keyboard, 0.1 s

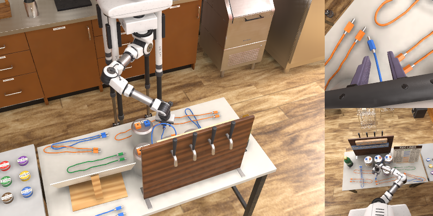R 41 1623 1475, 9 94 34, 98 -1 -22, 36. Base. Camera 2450, 1 71 71, 100 -1 0

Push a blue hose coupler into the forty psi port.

> a3 f3 w3 i1 q4
